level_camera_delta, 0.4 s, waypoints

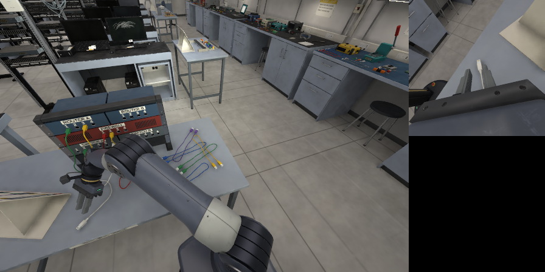R -500 670 247, -31 71 -64, -90 0 43, 26. Base. Head -20 45. Camera 753, 0 71 71, 100 0 0

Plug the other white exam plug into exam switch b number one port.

R482503494500496501500 B500500500
